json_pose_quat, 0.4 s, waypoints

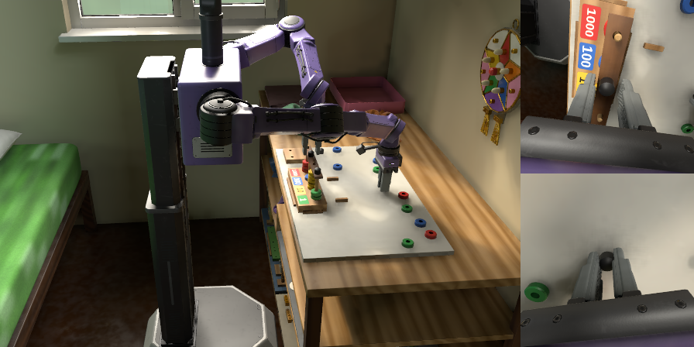R 599 16 38, 0 0 -100, -4 100 0, 19. L 358 60 155, 0 0 -100, 100 4 0, 32. Base. Camera 102 -1481 920, 5 88 -48, 100 -6 0
{"right": {"position": [0.599, 0.016, 0.038], "rotation": [0.000, -0.018, 1.000, -0.001], "gripper": 0.019}, "left": {"position": [0.358, 0.060, 0.155], "rotation": [0.002, -0.694, -0.720, 0.000], "gripper": 0.032}, "base": [0.000, 0.000, 0.000]}

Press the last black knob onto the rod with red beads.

{"right": {"position": [0.536, 0.011, 0.101], "gripper": 0.000}, "left": {"position": [0.383, 0.138, 0.169]}}
